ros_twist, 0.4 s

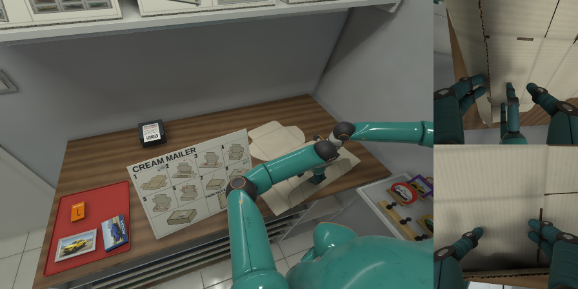R 470 -290 859, 8 0 -100, 22 -97 2, 77, tips 0 -47 145, 12 46 147, -12 46 146. L 427 -195 904, 22 -28 -93, 96 25 15, 71, tips 0 44 145, 12 -44 146, -12 -43 147. Base. Camera 105 315 1605, 62 -20 -76, -29 -96 1

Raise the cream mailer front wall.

right_twist: {linear: {x: 0.000, y: 0.000, z: 0.000}, angular: {x: 0.00, y: 0.00, z: 0.00}}
right_gripper: {position: 0.079}
right_thumb: {thumb_x: 0.000, thumb_y: 0.004, thumb_z: 0.002}
right_index: {index_x: 0.000, index_y: 0.000, index_z: 0.000}
right_middle: {middle_x: 0.000, middle_y: 0.000, middle_z: 0.000}
left_twist: {linear: {x: -0.016, y: -0.004, z: 0.007}, angular: {x: 0.00, y: 0.00, z: 0.00}}
left_gripper: {position: 0.065}
left_thumb: {thumb_x: 0.000, thumb_y: 0.000, thumb_z: 0.000}
left_index: {index_x: 0.000, index_y: 0.006, index_z: 0.000}
left_middle: {middle_x: 0.000, middle_y: 0.000, middle_z: 0.000}
cmd_vel: {linear: {x: 0.000, y: 0.000}, angular: {z: 0.000}}
